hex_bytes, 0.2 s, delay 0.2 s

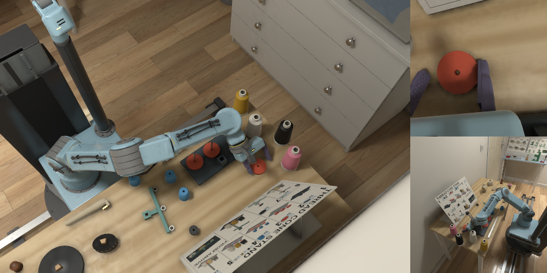R 145 1212 511, 41 74 -54, -79 0 -61, 72. Base. Camera 1228, -1 88 47, 100 1 0

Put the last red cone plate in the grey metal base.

800800800800800800BC8800800800
